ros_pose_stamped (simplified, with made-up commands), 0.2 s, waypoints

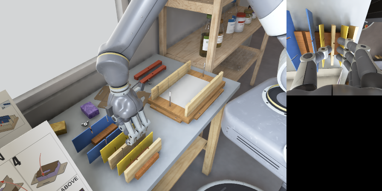R 359 357 104, -9 -3 -100, -96 -27 10, 14, tips 0 -20 176, 30 18 179, 0 18 178, -30 18 178. Camera -114 569 675, 67 -39 -62, -55 -84 -6
pose: {position: {x: 0.3593, y: 0.3572, z: 0.1042}, orientation: {x: 0.795, y: -0.604, z: -0.029, w: 0.038}}
gripper: {position: 0.0139}
thumb: {thumb_x: 0.0000, thumb_y: -0.0196, thumb_z: 0.1760}
index: {index_x: 0.0303, index_y: 0.0177, index_z: 0.1786}
middle: {middle_x: 0.0000, middle_y: 0.0177, middle_z: 0.1777}
ring: {ring_x: -0.0303, ring_y: 0.0177, ring_z: 0.1777}

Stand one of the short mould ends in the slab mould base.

pose: {position: {x: 0.3609, y: 0.3574, z: 0.0809}, orientation: {x: 0.793, y: -0.607, z: -0.027, w: 0.038}}
gripper: {position: 0.0143}
thumb: {thumb_x: 0.0000, thumb_y: -0.0196, thumb_z: 0.1764}
index: {index_x: 0.0303, index_y: 0.0180, index_z: 0.1780}
middle: {middle_x: 0.0000, middle_y: 0.0177, middle_z: 0.1783}
ring: {ring_x: -0.0303, ring_y: 0.0173, ring_z: 0.1781}
